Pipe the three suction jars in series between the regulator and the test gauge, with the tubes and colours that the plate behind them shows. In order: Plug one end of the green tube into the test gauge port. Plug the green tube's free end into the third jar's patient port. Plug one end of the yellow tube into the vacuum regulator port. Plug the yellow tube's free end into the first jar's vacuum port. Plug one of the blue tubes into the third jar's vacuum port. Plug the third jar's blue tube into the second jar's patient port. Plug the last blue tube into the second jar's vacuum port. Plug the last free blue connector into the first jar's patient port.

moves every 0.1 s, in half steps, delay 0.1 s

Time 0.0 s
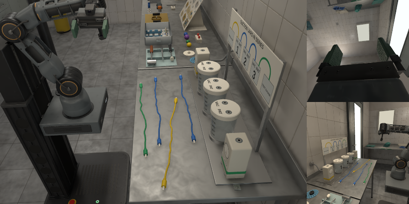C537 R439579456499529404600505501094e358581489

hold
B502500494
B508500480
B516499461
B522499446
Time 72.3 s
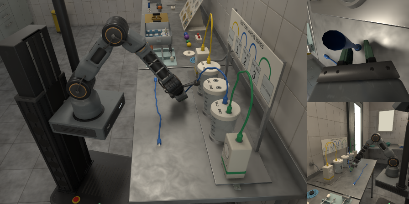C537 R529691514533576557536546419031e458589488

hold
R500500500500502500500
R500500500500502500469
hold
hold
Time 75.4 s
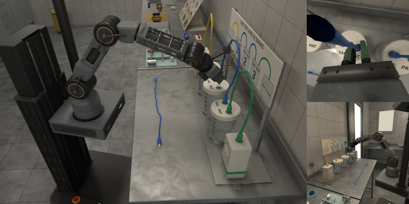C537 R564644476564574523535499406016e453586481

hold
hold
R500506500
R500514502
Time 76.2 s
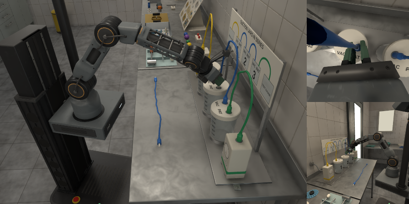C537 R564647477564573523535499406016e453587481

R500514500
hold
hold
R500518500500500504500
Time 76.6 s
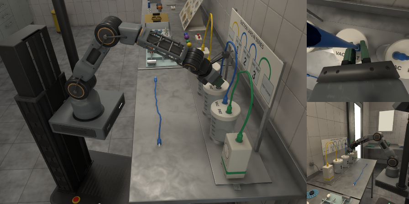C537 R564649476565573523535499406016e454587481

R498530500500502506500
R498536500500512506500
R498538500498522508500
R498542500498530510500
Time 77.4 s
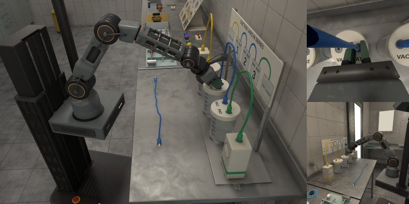C537 R564652476568573501503499400016e453586485

R498548502504536512500
R498550502502532510500
R498548502502524510500
R498534502502514510500
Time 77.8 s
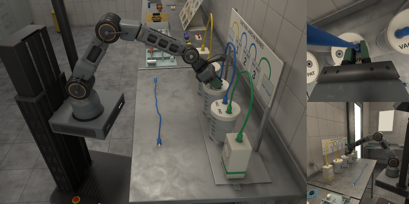C537 R564652476567573485479500402017e453586488

R498518502502506506500
R498506502500502504500
R500496502500502502500
R500494502
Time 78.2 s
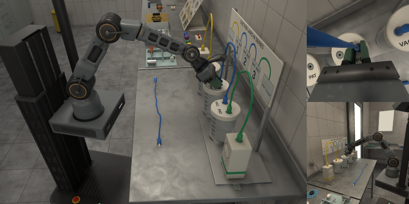C537 R564652476566573484477500403016e453586488

R500492502500500500512
hold
hold
hold
hold
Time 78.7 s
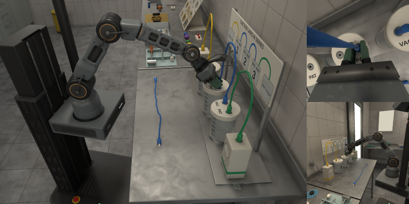C537 R565651476566573484477499403021e453586488

R500500500
hold
hold
R488496502498500500514
R476494503498498502500
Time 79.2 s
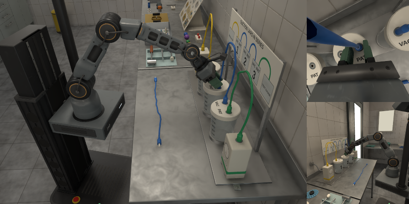C537 R564651477566573484477500403028e452585489

R460488505494494504500
R452486503488490508500
R448482497482488510500
R448482487476484511500
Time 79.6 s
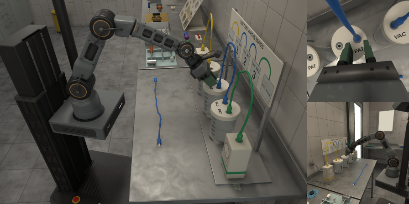C537 R557649477564575483481494402035e446581489

R455484473472484511500
R461490461470484513500
R465498457470484517500
R465504457469486519500
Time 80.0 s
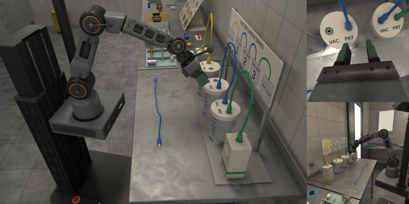C537 R546645471559576474496471404042e437577489

R465510461471486519500
R463516467473484519500
R461520469473484521500
R461520471473484523500
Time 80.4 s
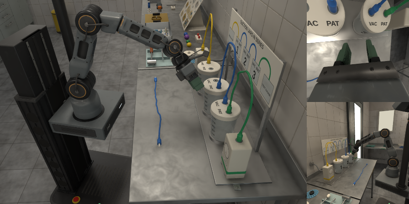C537 R538648464551578465513453413042e434576488

R461522473475484523500
R463524475475484523500
R461524477477484525500
R463522477477484525500
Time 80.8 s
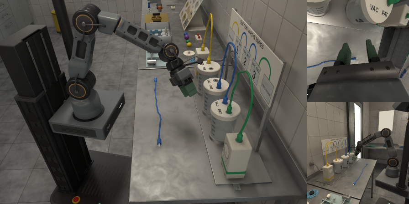C537 R530652459544579457530442424042e433576488

R463522477477484525500
R463524479479484527500
R463524479479484527500
R463524479479484527500
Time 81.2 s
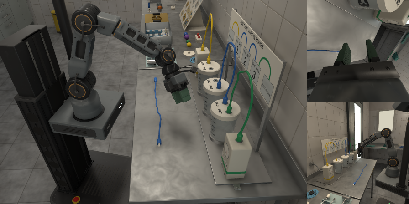C537 R522657454534579449550439438042e432576488

R463524479481484527500
R465524479481482527500
R465524479481482527500
R465524481481484529500
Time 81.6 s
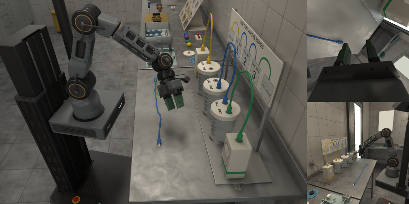C537 R513663449524577441572445457042e433576487

R465524481483484530500
R465524481483484530500
R465524481483484530500
R466524483485484530500
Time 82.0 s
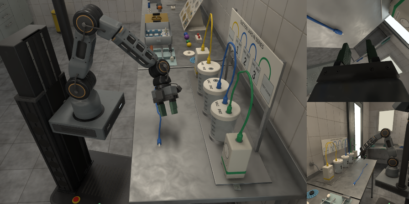C537 R505668445514573434587458473042e435577487

R468526483487484532500
R470526483487482532500
R474530485487482532500
R478530489487484530500
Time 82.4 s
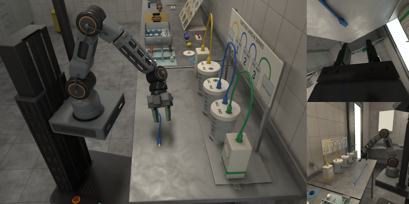C537 R499673442507570429596476486042e437578486

R486528492489484528500
R492524494491486524500
R494520498494490516500
R498514500496494510500
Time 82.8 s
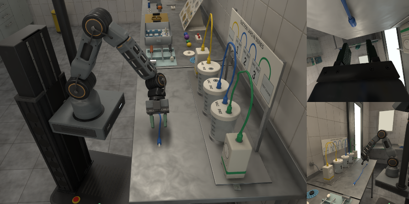C537 R496678440502565424600495499042e443580486

hold
hold
hold
R500512496500500500489
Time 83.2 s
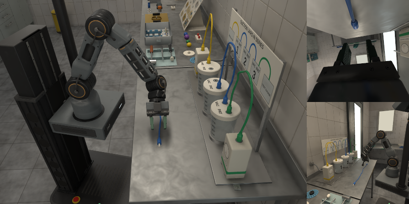C537 R495680440501564423600500502042e445581486

R500526492500502500500
R498540490500504500500
R498546490500504500500
R500544490
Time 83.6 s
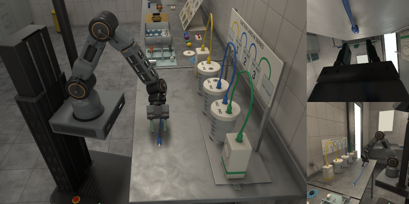C537 R495686439500564423600500500038e451585484

R500534492502502500500
R500524494
R500516496
R500508498
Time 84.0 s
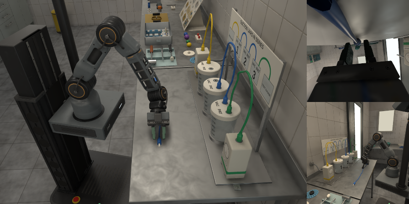C537 R495693437499565424600500498031e455587483

hold
R500500500
hold
R500500500500500500469
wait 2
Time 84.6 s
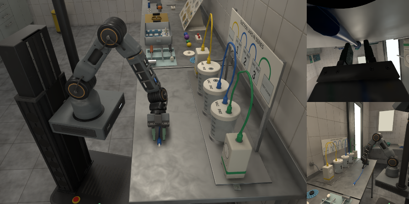C537 R495694437499565424600500499031e455588482

hold
hold
hold
hold
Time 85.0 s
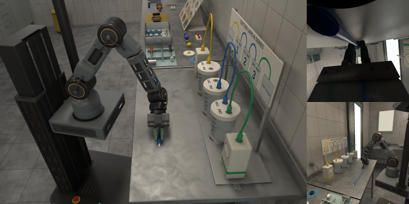C537 R495694437499565424600500499015e455588482

hold
R500490500502500498500
R500478502504500496500
R504466504510500490500
R510456508516500486500
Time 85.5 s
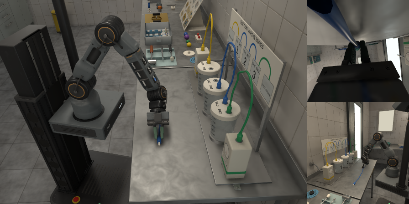C537 R495691437500566425600498499015e453586483

R516450514522502483500
R523448523527504479500
R531450529529504477500
R535454531529506479500
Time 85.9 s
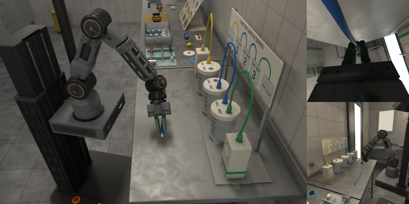C537 R499680441510577437599484495015e441580484

R537458533529506479500
R539460537529508479500
R539460537529508479500
R541460537529510479500
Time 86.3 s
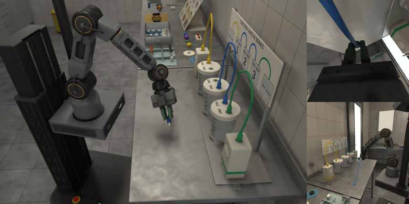C537 R508671448520586453594470485015e434576485

R539462537529512479500
R539462539529512479500
R539462539529512481500
R541460537528512483500
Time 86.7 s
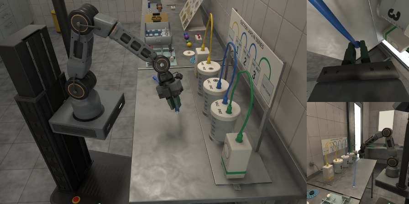C537 R517662457532590471586459468015e430575486

R541460537528514483500
R541462539530516483500
R541464539530518483500
R541464537528518485500
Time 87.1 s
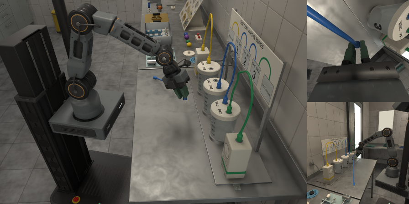C537 R525655464540590484577457452015e430575486

R541462539528518485500
R543464539528518487500
R545466539528518489500
R545470539530520489500
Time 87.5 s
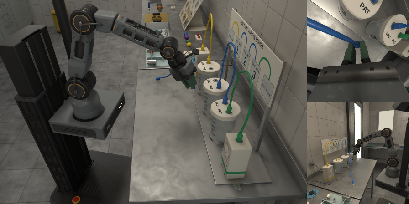C537 R536646474549587498563463432015e432576487

R545472539530522489500
R547478541528522491500
R549486541528520493500
R551492539528522493500
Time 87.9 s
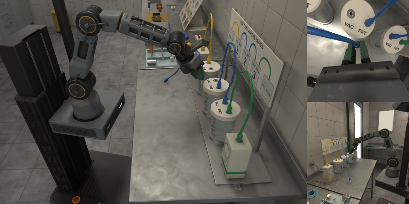C537 R546641482556583507548475416015e438578487

R553498537530522493500
R553506533528522495500
R549510525526520497500
R543510521522516497500
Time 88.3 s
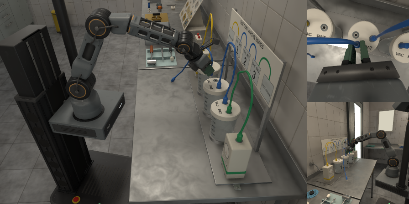C537 R558642489561578514533492406015e446582488

R532508515516512498500
R520506509510508498500
R508502502
R502500500502502500500
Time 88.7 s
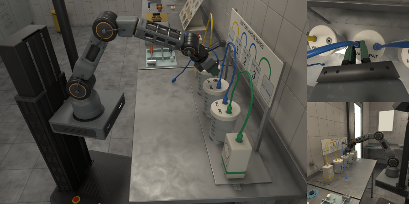C537 R563644491563576517527499404015e450584488

hold
hold
hold
R500506500
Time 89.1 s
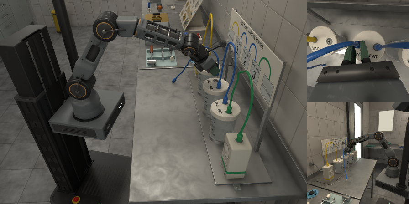C537 R563644491563576517526500403015e450584488

R500514500
R500518500
R500518500
R500520500
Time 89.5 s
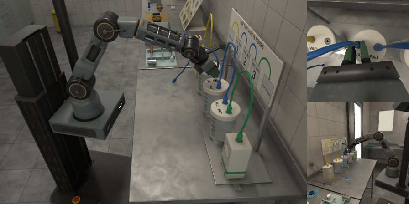C537 R563646491563576517526499404015e451584488

R500520500
R500514500
hold
hold
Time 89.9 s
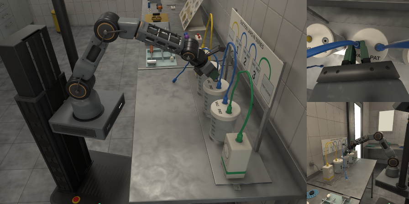C537 R563649491563576517526499404015e451585488

R500520500
R500530500500502504500
R500538500498510506500
R498538502498522508500
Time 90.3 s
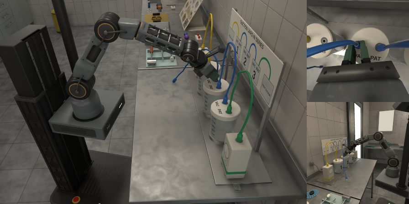C537 R563650491564575516525499403015e452585488

R498544502500532510500
R498546502502534512500
R500546504502534512500
R500546504500526512500
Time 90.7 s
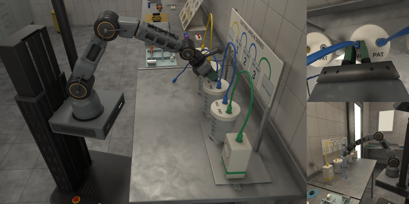C537 R562651491566575501503500400015e451584490

R500546502500502514500
R498548500500478514500
R498550498500464514500
R498548498498464512500
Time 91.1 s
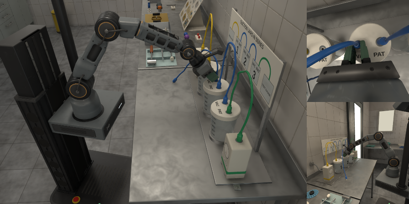C537 R562652491565576503505500400016e452585491

R500532498498474508500
R500516498498488506500
R500504500498496504500
R500496500498498500500
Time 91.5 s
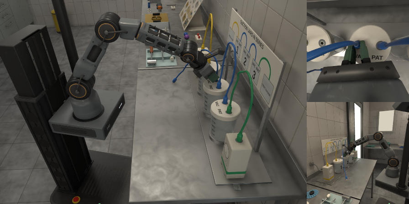C537 R562652491563576512519500402016e452585489

R500494500
R500492500500498500513
hold
R500492500500500498500
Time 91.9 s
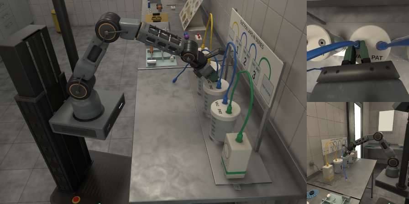C537 R563652491563577513520500402016e452585489

hold
hold
hold
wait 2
R490496498500500500514
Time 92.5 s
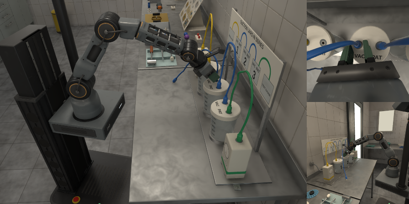C537 R562651491564576513520500402029e451585489

R476492497500500502500
R456488501504498504500
R442490510508496504500
R431494528512492506500
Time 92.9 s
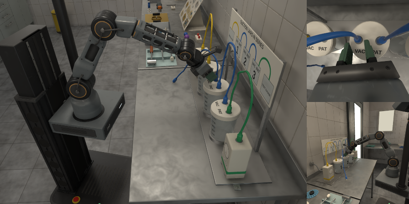C537 R556649491562577515521502402042e444581488

R427500546516486508500
R432510568520480511500
R440518582522476511500
R443524590524474509500
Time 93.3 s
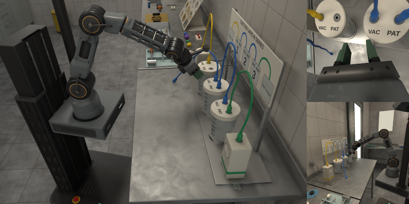C537 R541650503555577531531515406043e436577490

R445528591524474509500
R445534591526474509500
R446542587526476511500
R444550578522478513500
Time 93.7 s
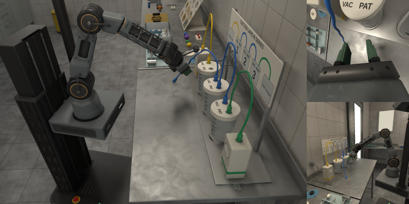C537 R531655520545574551544531416043e436577491

R444556570518480514500
R446566561512484516500
R449574551506486518500
R457572539500488518500
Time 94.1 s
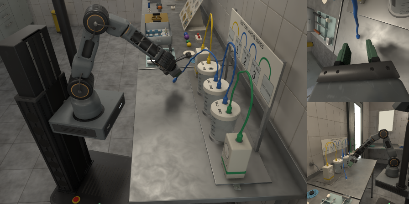C537 R518669537528570566551547428043e442580495

R469564527498492516500
R482550515498496514500
R490534508498498510500
R496516502
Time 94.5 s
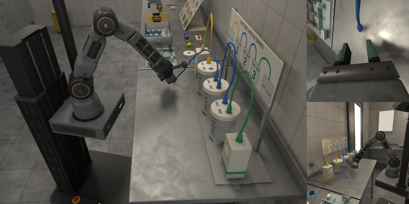C537 R513681542517573566550552430043e448583498

hold
hold
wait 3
R502498500
hold
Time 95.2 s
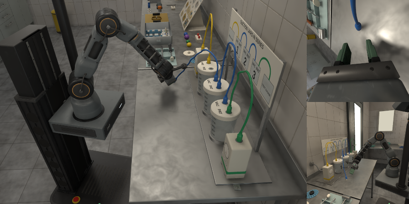C537 R513683542516573566549552430043e449584498

hold
hold
R508508508500500500489
R517516520500502500500
R527524531500504500500
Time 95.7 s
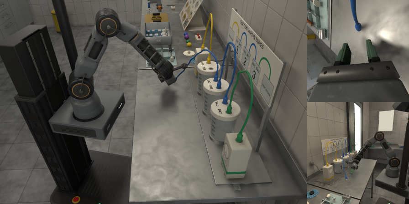C537 R514684543516573566549552430043e451585499

R531528537
R529526533500502500500
R523522527
R516514516
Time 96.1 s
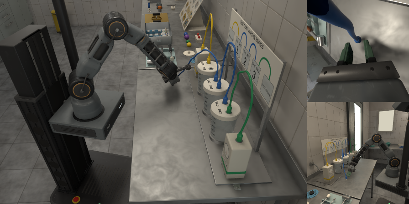C537 R520689550517574565547552429032e457591504

R512510510
R506504506
hold
hold
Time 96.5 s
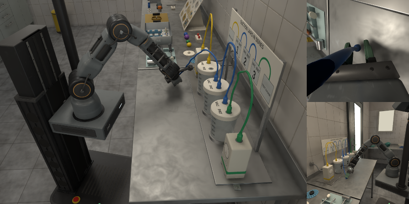C537 R522691552517574566547552429032e459592505

hold
hold
R500500500500502500469
hold
hold
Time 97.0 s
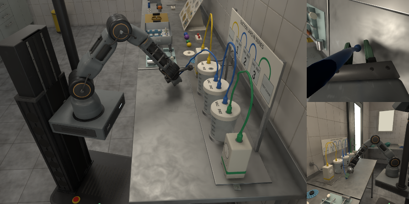C537 R522691552518574565547552429032e459592505

hold
hold
hold
hold
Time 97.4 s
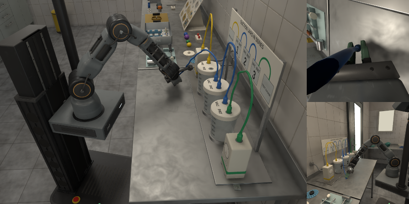C537 R522691552518574565547552429017e459592505

hold
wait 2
R500486498502500498500
R502470496502500494500
R508448492502502490500
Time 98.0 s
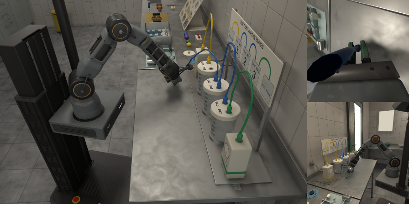C537 R522689552518573566547552429016e458591504

R514430484504504486500
R523414473504506484500
R531406461502508482500
R539406453497508480500
